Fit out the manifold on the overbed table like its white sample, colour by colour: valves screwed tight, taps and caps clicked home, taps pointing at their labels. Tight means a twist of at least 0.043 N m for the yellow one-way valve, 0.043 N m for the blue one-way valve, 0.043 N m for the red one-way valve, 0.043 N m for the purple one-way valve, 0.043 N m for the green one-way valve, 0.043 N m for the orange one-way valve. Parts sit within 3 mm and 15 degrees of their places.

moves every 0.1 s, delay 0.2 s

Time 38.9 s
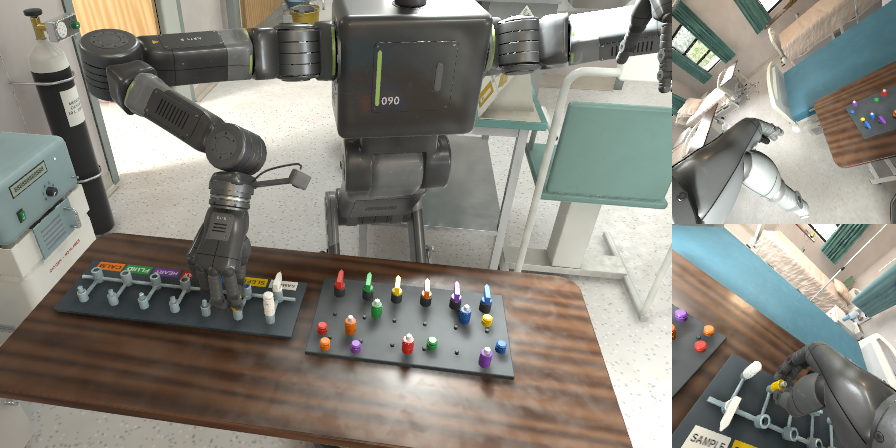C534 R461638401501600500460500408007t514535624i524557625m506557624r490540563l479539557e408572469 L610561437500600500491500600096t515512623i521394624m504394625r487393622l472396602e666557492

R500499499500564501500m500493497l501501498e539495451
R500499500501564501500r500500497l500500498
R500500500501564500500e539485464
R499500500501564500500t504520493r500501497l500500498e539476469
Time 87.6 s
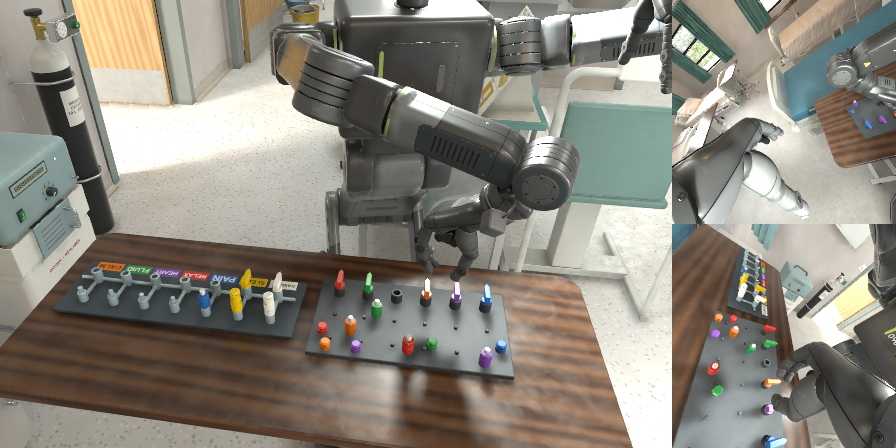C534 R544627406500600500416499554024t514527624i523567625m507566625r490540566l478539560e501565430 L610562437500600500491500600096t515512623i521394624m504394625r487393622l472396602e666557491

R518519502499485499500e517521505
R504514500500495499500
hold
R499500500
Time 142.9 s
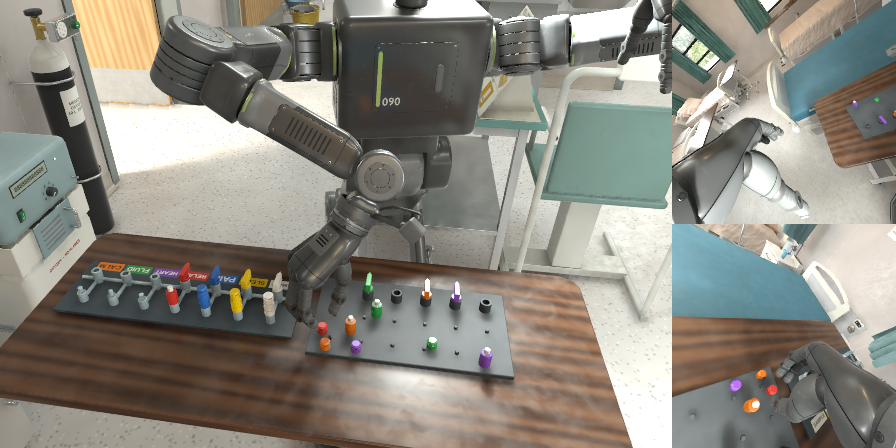C534 R495640394500600500415500447023t515527624i524565625m506565626r490540566l479539560e450560433 L610562437500600500491500600096t515512623i521394624m504394625r487393622l472396602e666557491

Rt500503500i500495500m500494500
Rt500504500i500495500m500494500
Rt500504500i500495500m500494499
Rt500504500i500495500m500494499
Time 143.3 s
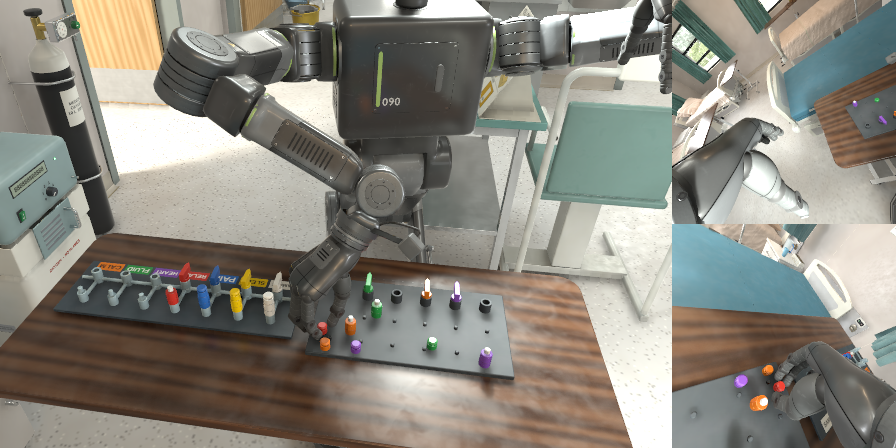C534 R495645394500600500415500447012t515531624i524559625m506557626r490540566l479539560e451561433 L610562437500600500491500600096t515512623i521394624m504394625r487393622l472396602e666557491

Rt500499500i500494500m500499500
R499498500t500506498i499498499m500498498l500500499
R499490500t501513496i498496498m500495497r500500497l500500498
R499479501t502516495i498496497m500494497l501500497
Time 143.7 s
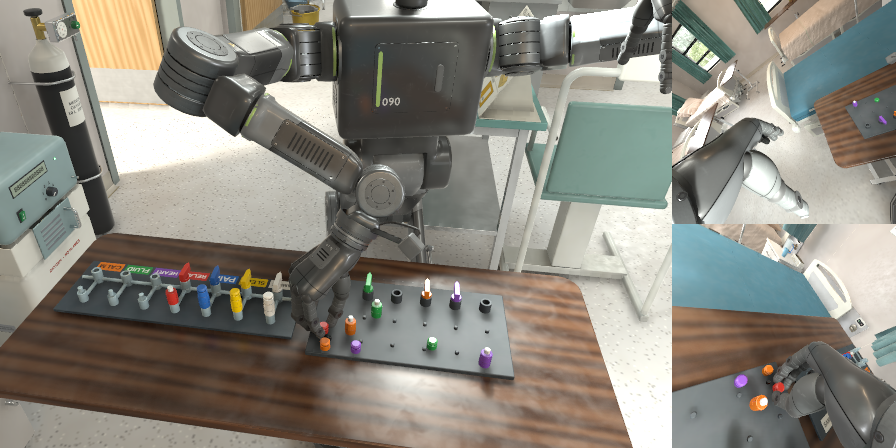C534 R495645394500600500415500447008t515531625i525554626m506554626r490540566l479539560e451561433 L610562437500600500491500600096t515512623i521394624m504394625r487393622l472396602e666557491

R497464502500499500500t501512497i499496498m500495498r500500497l501501497
R492455503500498500500t501510497i499495498r500500497
R475458505500493500500r500500497l501501498
R457469508500487500500r500500497l500500498
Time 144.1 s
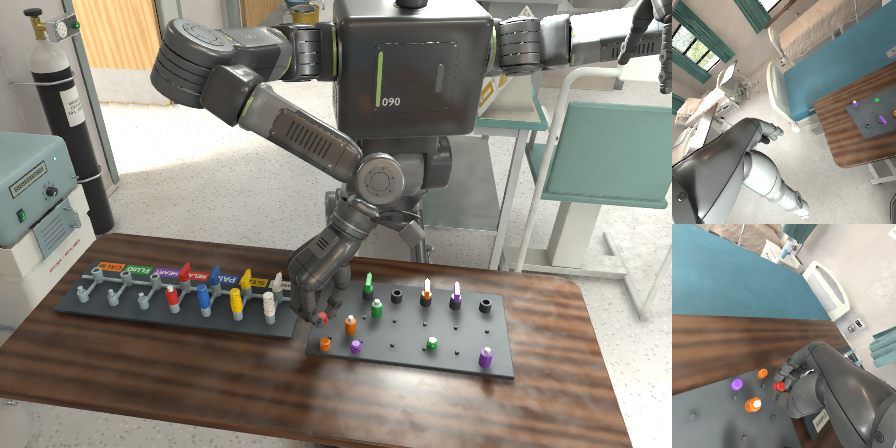C534 R494635394500600500416500446006t515534624i524556625m507554625r490540562l479539556e448555436 L610562437500600500491500600096t515512623i521394624m504394625r487393622l472396602e666557491

R442484510500482500500t501511497m499494497r500500497l500500498
R438493512500481500500t501512496i498493497m499493496l500500498
R438498512500480500500t501514495r499501498l500501498e435521556
R440499512500481500500i498492497m500493496l500501498e439531562
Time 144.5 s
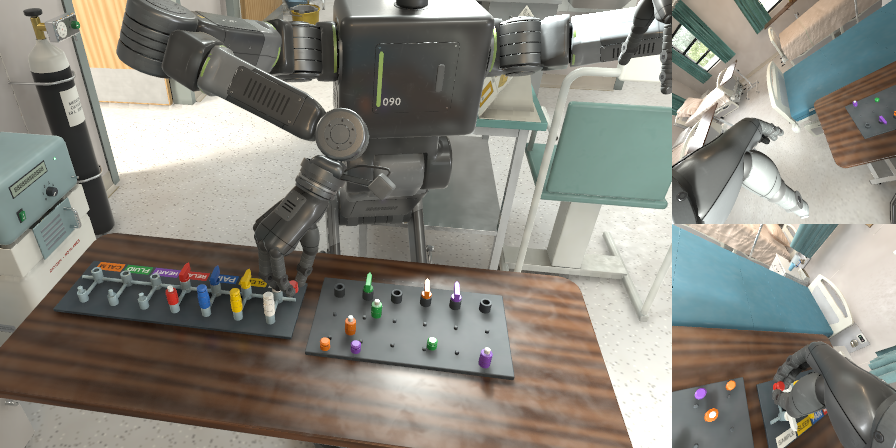C534 R478625396500600500427500432006t515534624i524556625m506554625r491540559l479540554e426553451 L610562437500600500491500600096t515512623i521394624m504394625r487393622l472396602e666557491

R439500512500481500500r500501498e445540568
R439500512500481500500r500501499l500501499
R441503511500482501500
R448505509500484501500
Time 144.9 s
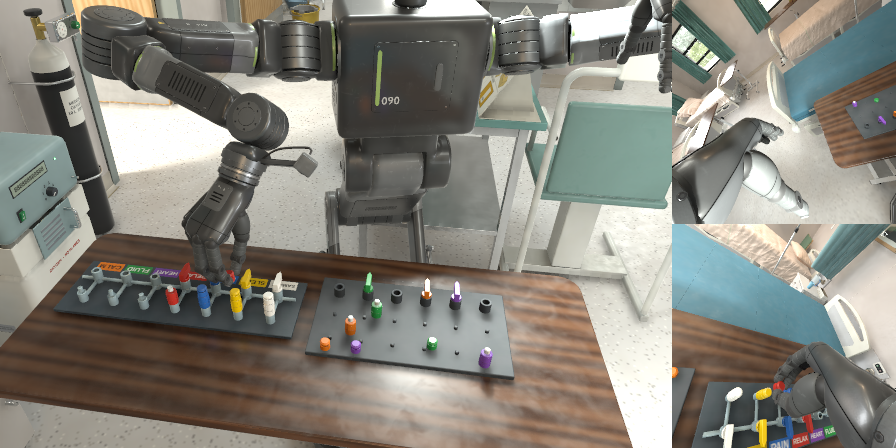C534 R454625401500600500446500416006t515534624i523555625m507554625r490541557l478541552e405567476 L610561437500600500491500600096t515512623i521394624m504394625r487393622l472396602e666557492

R464510507500488501500r500501499
R481512504500493500500
R493509501
hold
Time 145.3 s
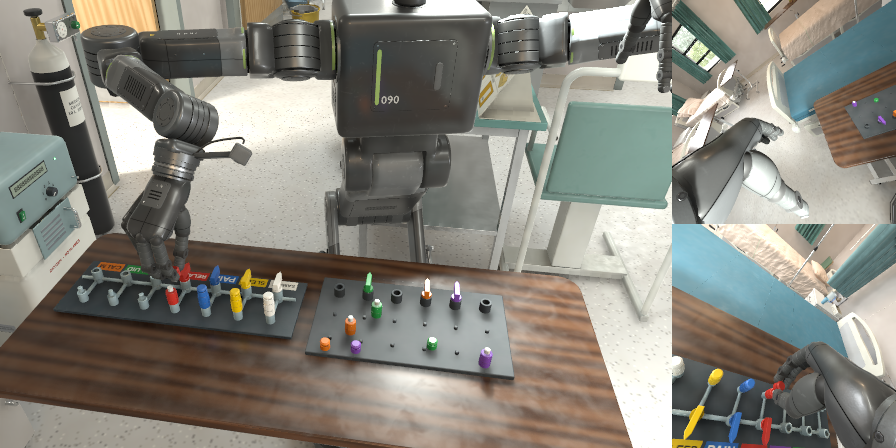C534 R437628404500600500464500407006t515534624i523555625m507554625r490542556l478542551e399576493 L609561438500600500491500600096t515512623i521394624m504394625r487393622l472396602e666557492

hold
hold
hold
hold
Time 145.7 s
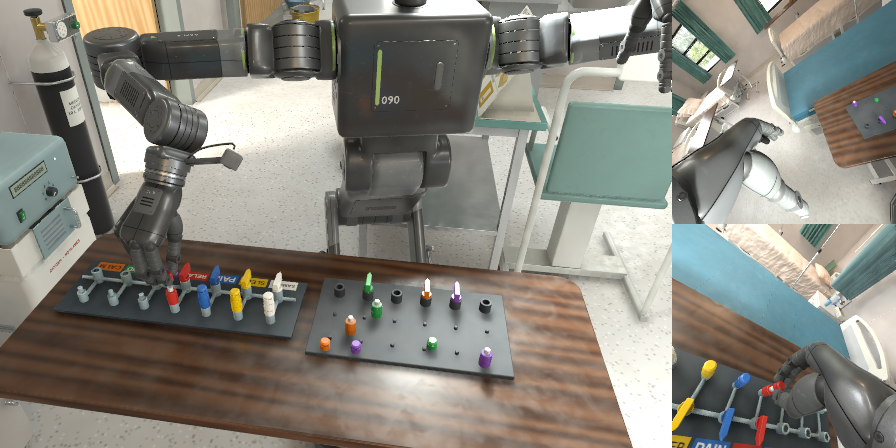C534 R435629404500600500464500407006t515534624i523555625m507554625r490543556l478542551e399576493 L609561437500600500491500600096t515512623i521394624m504394625r487393622l472396602e666557492

hold
R502500499
hold
hold
R501499500
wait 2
R500502500
R500505499
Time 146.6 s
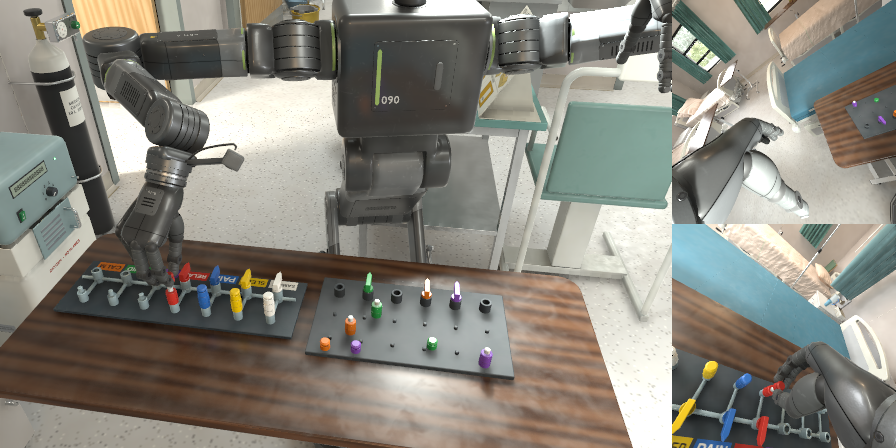C534 R436629404500600500464500407006t515534624i523555625m507554625r490543556l478542551e399576492 L609561437500600500491500600096t515512623i521394624m504394625r487393622l472396602e666557492

R500508499
R500509499
R500508500
R500506500
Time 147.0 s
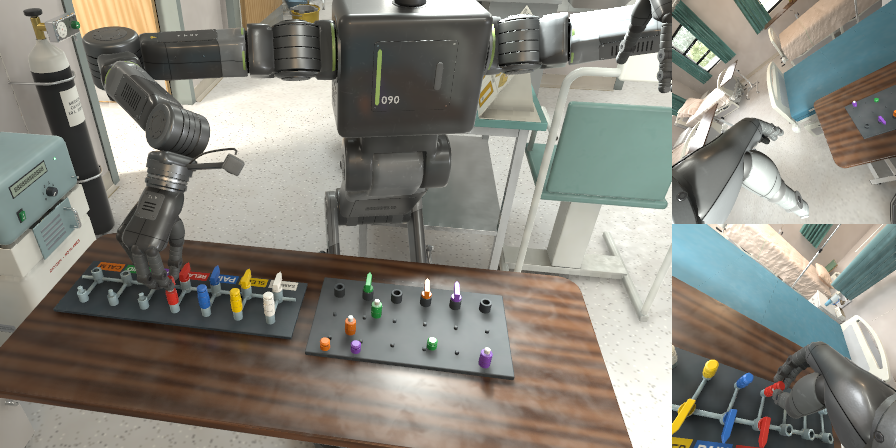C534 R436632404500600500464500407006t515534624i523555625m507554625r490543556l478542551e399576492 L609561437500600500491500600096t515512623i521394624m504394625r487393622l472396602e666557492

Ri499494498
hold
R501500500
hold
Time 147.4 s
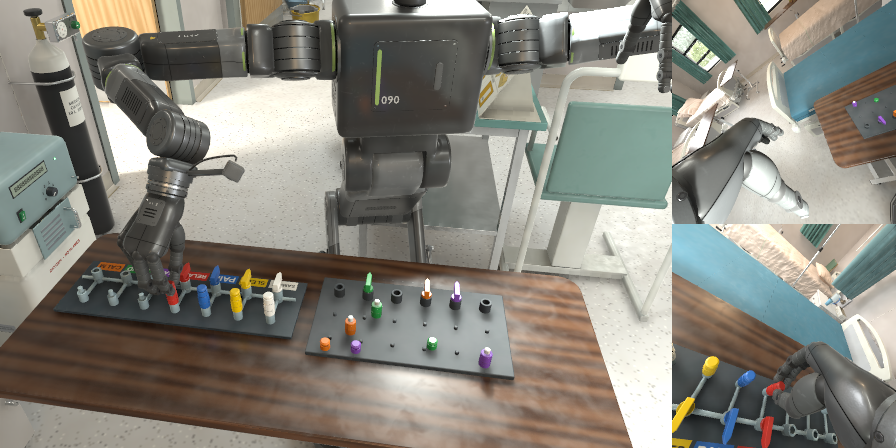C534 R436634404500600500464500407006t515534624i524555625m507554625r490543556l478542551e399576492 L609561437500600500491500600096t515512623i521394624m504394625r487393622l472396602e666557492

hold
Rt500507498i499497499m499496499
R501499500500501500500t500499500i500499500m500499500
Ri500501500m500501500
R501499499500500500500t500499500i500502500m500502500
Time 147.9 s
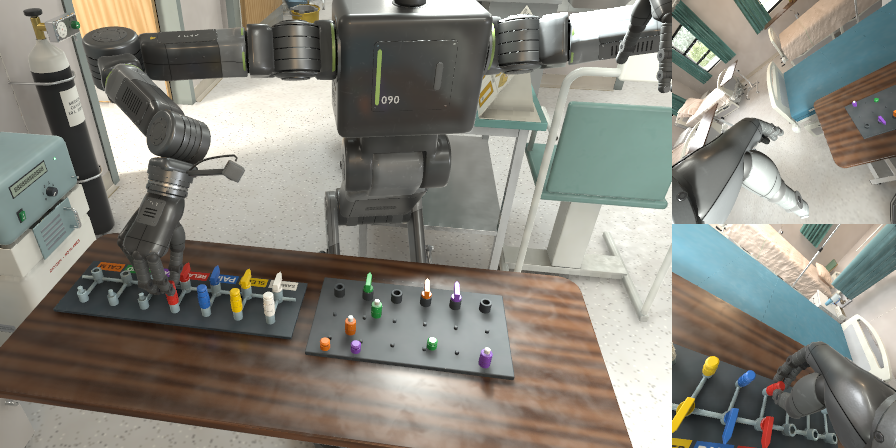C534 R436634404500600500464500407006t515534624i524555625m507554625r490543556l478542551e399576492 L609561438500600500491500600096t515512623i521394624m504394625r487393622l472396602e666557492

Rt500499500i500503500m500503500
R500497500500500500500t500498500i500503500m500503500
R500492499t500491500i500510500m500513500r500500503l500499501
R499487497t500490500i500512500m500513500r500499504l501498505
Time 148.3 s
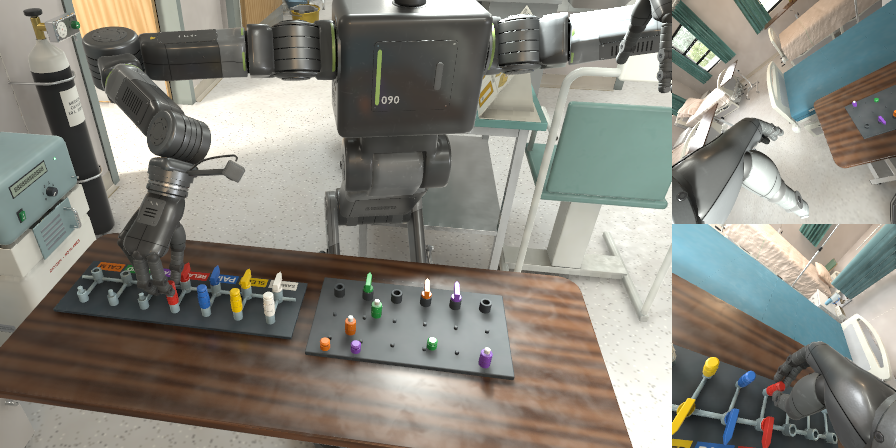C534 R436634404500600500464500407011t515531624i524558625m507557625r490543556l478542551e399576492 L609561437500600500491500600096t515512623i521394624m504394625r487393622l472396602e666557492

R497485491t500494500r500498507l500499504
R495488486500499500500l500499503
R494493486r500500503l500500502
R496500490r500500502
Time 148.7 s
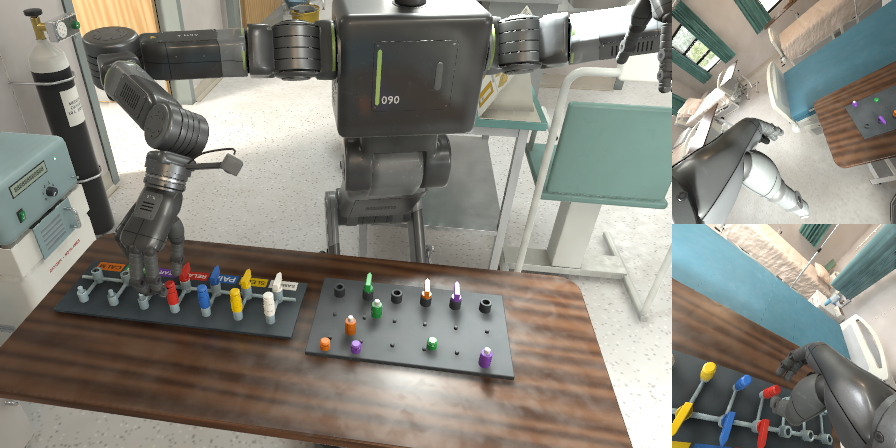C534 R435629402500600500464500407032t515523624i524570625m507570625r490541562l478540555e400575491 L610561438500600500491500600096t515512623i521394624m504394625r487393622l472396602e666557492

R497507495r500500502l500500502
R498512499
R498514501r500500502l500500502
R497516502l501500501
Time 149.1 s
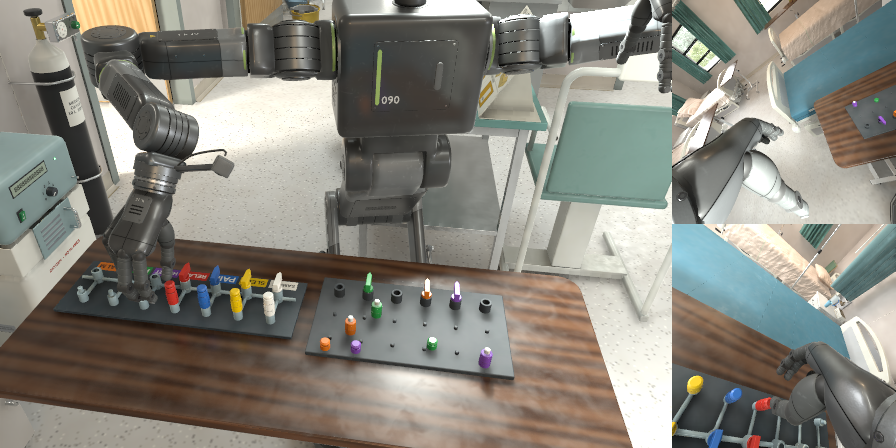C534 R433630398500600500465500406033t515523624i524570625m507570625r490541565l478540558e400574489 L610561437500600500491500600096t515512623i521394624m504394625r487393622l472396602e666557492

R496519501t501501501l501500501
R496520501
hold
Rt501500502
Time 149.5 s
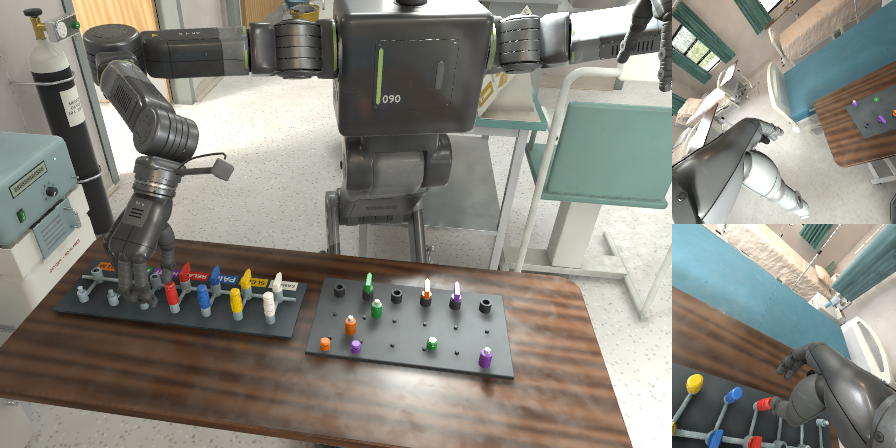C534 R433631399501600499465499406032t514523623i524570625m507570625r490541566l479540559e400574489 L610561438500600500491500600096t515512623i521394624m504394625r487393622l472396602e666557492

hold
hold
hold
R496521502t502501502
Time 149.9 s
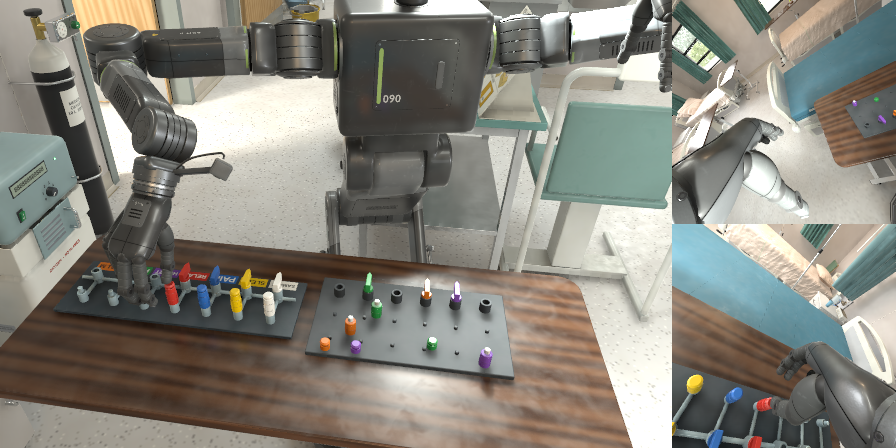C534 R433630398501600500465500406032t514523624i524570625m507570625r490541566l479540559e400574489 L610562438500600500491500600096t515512623i521394624m504394625r487393622l472396602e666557491

hold
R496518502
R498513502
R499506501t502500500
R501500500t502500500
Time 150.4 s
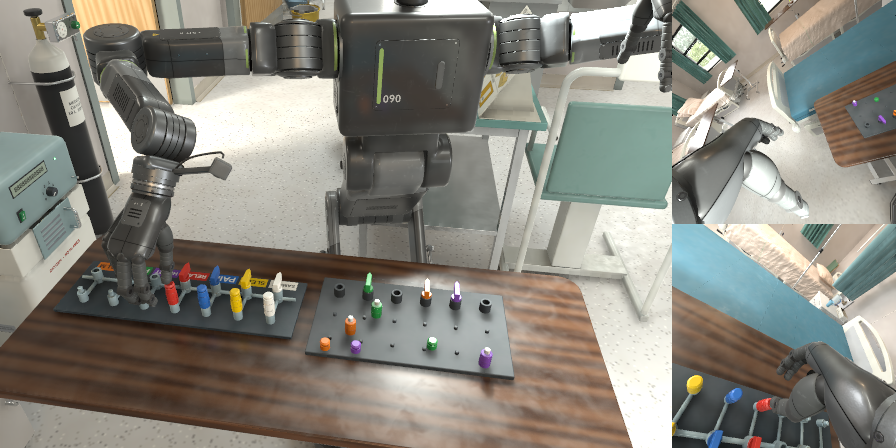C534 R433630398502600500465501406032t515524625i524570625m507570625r490541566l479540559e400574489 L610562438500600500491500600096t515512623i521394624m504394625r487393622l472396602e666557491

R505494499
R511488499t502500500
R525487497t500500499
R544492493499499500500t499500499
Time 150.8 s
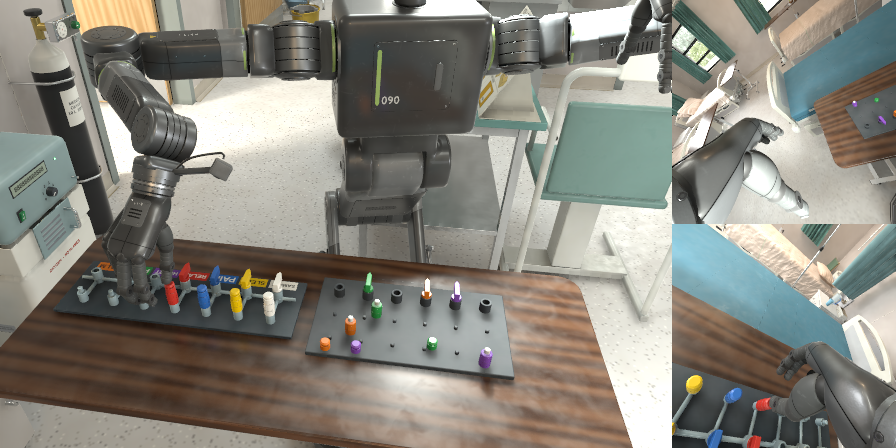C534 R434629398501600500465501406032t516524625i524570625m507570625r490541566l479540559e400574488 L609561437500600500490500600096t515512623i521394624m504394625r487393622l472396602e666557492

R559498490e518479456
R566499488500498500500e525476448
R568499488e532475445
R569499488500498500500
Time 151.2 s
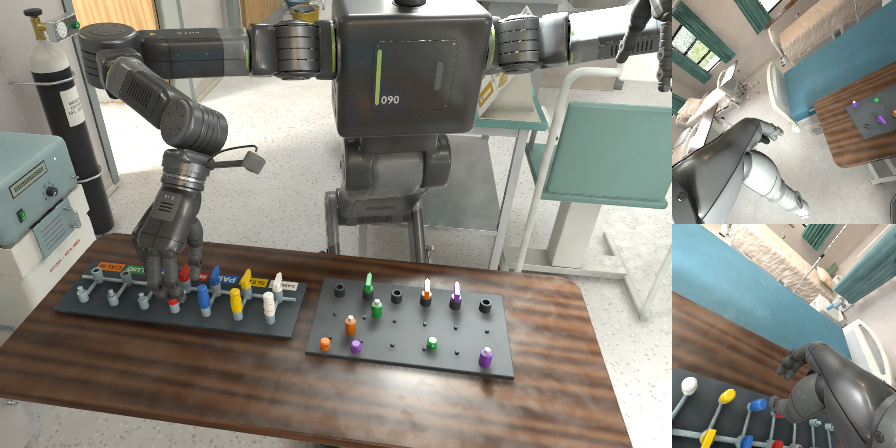C534 R451627396501600499466500406032t516524624i524570625m507570625r490541566l479540559e406567473 L609561438500600500490500600096t515512623i521394624m504394625r487393622l472396602e666557491

R569500489
R569499489500499500500
R568500489500499500500
R568500489
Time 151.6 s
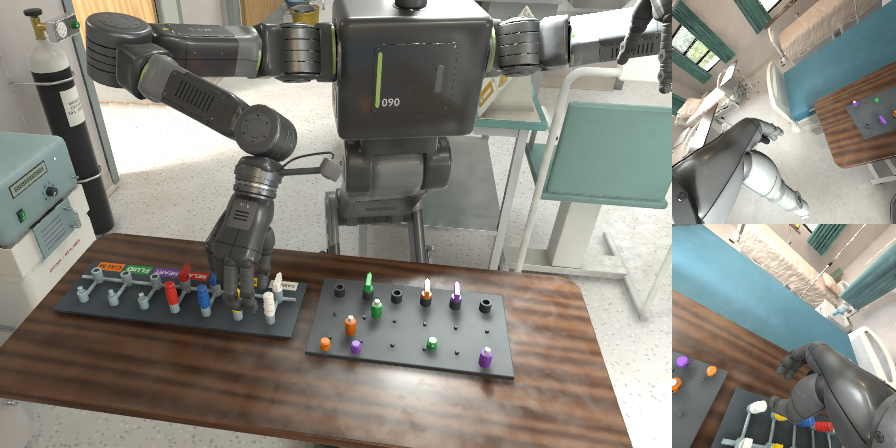C534 R477627391500600500467500406032t516524624i524570625m507570625r490541566l479540559e422560452 L610561437500600500491500600096t515512623i521394624m504394625r487393622l472396602e665557491

R568499489500498499500
R568499489e560495466
R568500489500498500500
R568499489
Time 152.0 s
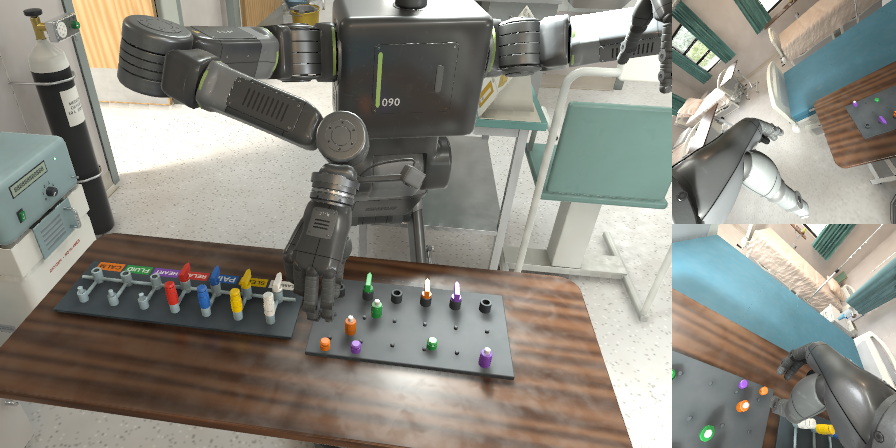C534 R501627387500600500468500405032t516524624i524570625m507570625r490541566l479540559e437559440 L610561437500600500491500600096t515512623i521394624m504394625r487393622l472396602e665557491

R567500490500498500500
R566499490
R565502490
R560508491499499499500
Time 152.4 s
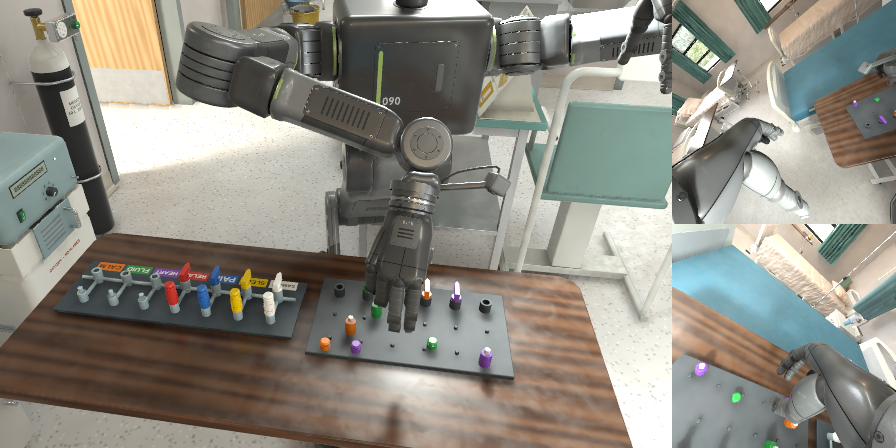C534 R530627382499600500471500404032t516524624i524570625m507570625r490541566l479540559e467559429 L610562437500600500490500600096t515512623i521394624m504394625r487393622l472396602e666557491

R546515493
R526520496
R509517498
R500510500
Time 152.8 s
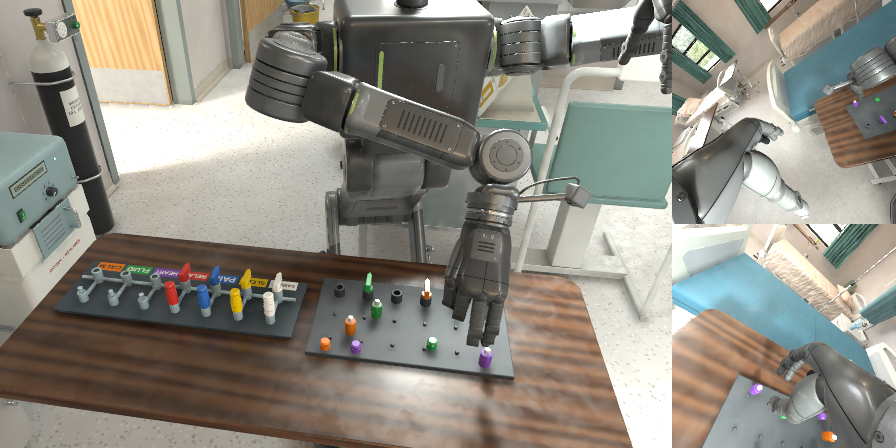C534 R552631378500600500472500404032t516524624i524570625m507570625r490541566l479540559e486564427 L610562437500600500490500600096t515512623i521394624m504394625r487393622l472396602e666557491

hold
hold
hold
hold
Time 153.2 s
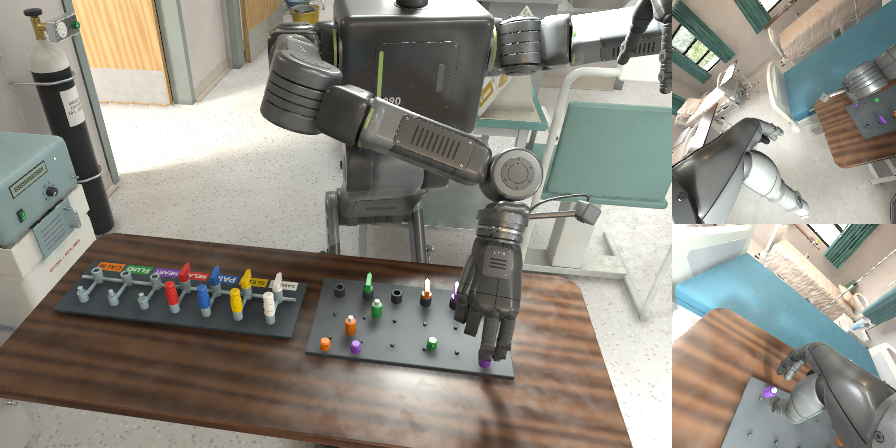C534 R553635378500600500472500404032t516524624i524570625m507570625r490541566l479540559e487566427 L610562437500600500491500600096t515512623i521394624m504394625r487393622l472396602e665557491

hold
R498498501
R497498502
hold
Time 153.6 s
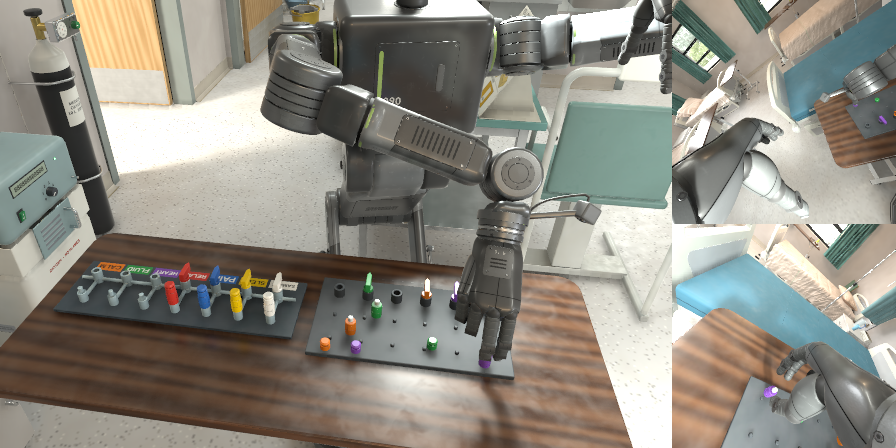C534 R553635378500600500472500404032t516524624i524570625m507570625r490541566l479540559e487566427 L610562437500600500491500600096t515512623i521394624m504394625r487393622l472396602e666557491

R498499501
hold
hold
R499505501t499503500i500497500m500497500
R499511501t499505500i500494500m500495500
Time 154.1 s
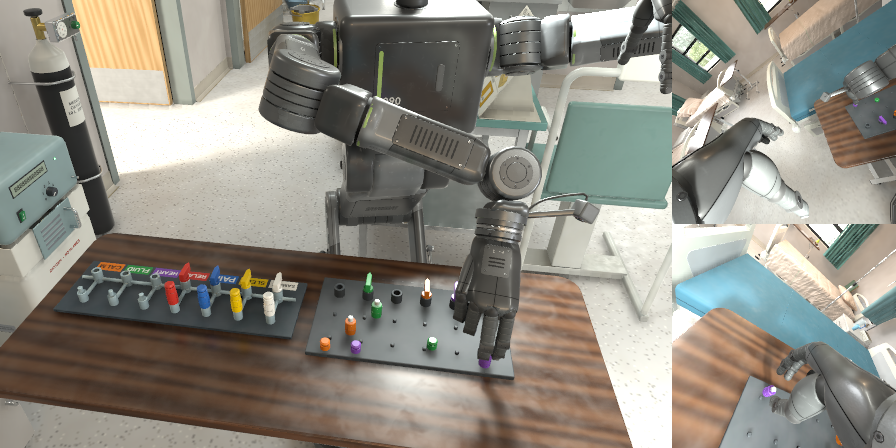C534 R553635378500600500472500404032t516524624i524570625m507570625r490541566l479540559e486566427 L610562437500600500491500600096t515512623i521394624m504394625r487393622l472396602e666557491

R499516501t500505500m500495500
R499516501t500505500i500494500m500495500
R499513501t500504500i500494500m500495500
R499508501t500504500i500494500m500495500
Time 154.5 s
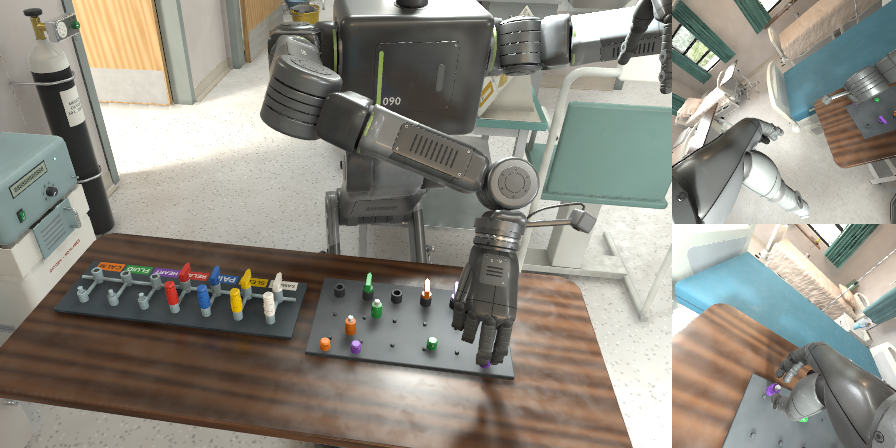C534 R553640378500600500472500404020t515529624i524564626m507565625r490541566l479540559e487569427 L610562437500600500491500600096t515512623i521394624m504394625r487393622l472396602e666557491

R499504501t500504500i500494500m500495500
Rt500504500i500494500m500495500
Rt500500499i500494500m500495500
Rt500504499i499497499m500498499
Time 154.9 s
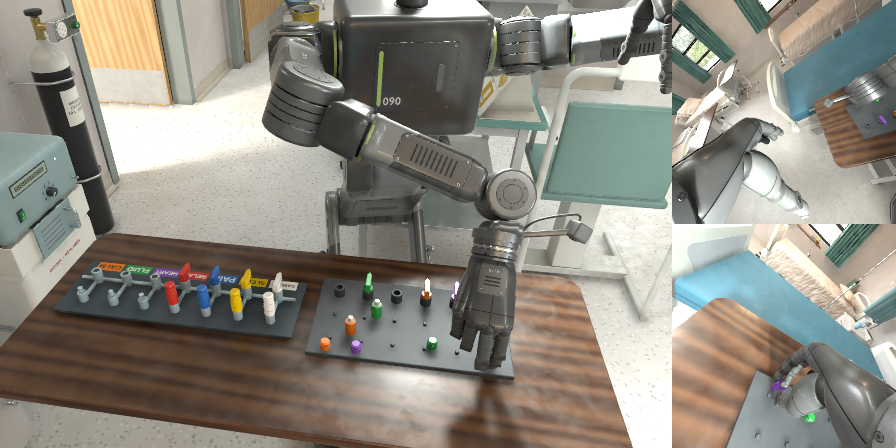C534 R553643378500600500472500404010t515533625i524557626m507559626r490541566l479540559e487570426 L610562437500600500491500600096t515512623i521394624m504394625r487393622l472396602e666557491

Rt501511497i498496498m499496498r500500498l500500499
R499497501t502518495i498494497m499495497r500500497l500500497
R499488501t502519494i498492497m499493497
R497476501i498490496m500492496r500500497l501500498
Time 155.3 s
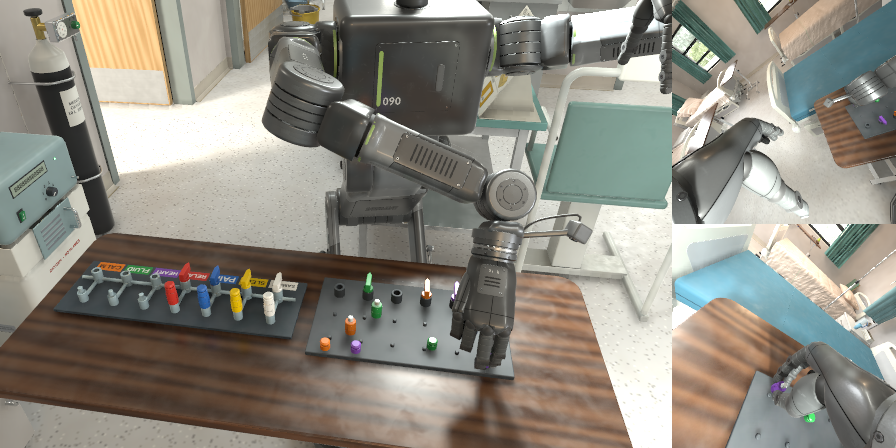C534 R553643378500600500472500404008t515534624i524556626m506558625r490541565l479540558e487570426 L610562437500600500491500600096t515512623i521394624m504394625r487393622l472396602e666557491

R491461502500499500500r500500497l501501498
R481453505l501501498
R462461509500499500500r500500497l500500498
R445477512500498500500l500500498
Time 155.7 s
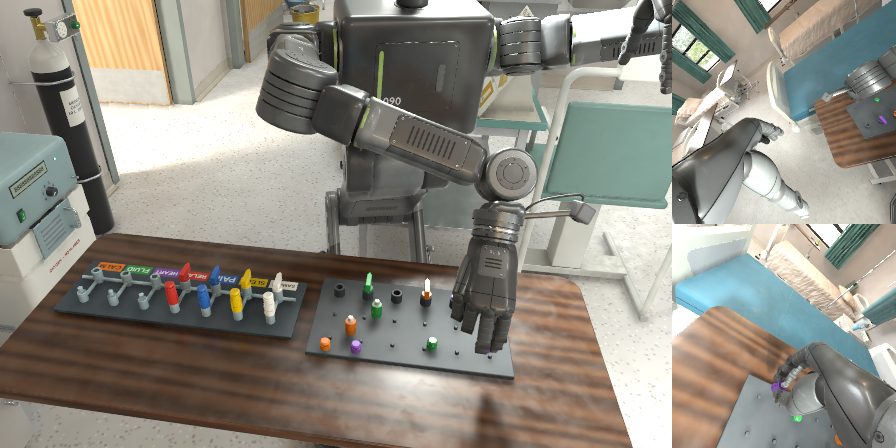C534 R550630378500600500473500404007t515535624i524556626m507557625r490541561l479540555e483563427 L610562437500600500491500600096t515512623i521394624m504394625r487393622l472396602e666557491

R434492514r499500497l500500498
R433497515501498500500
R433499515500498500500r500501498l500501498
R433499515500498500500e436497525
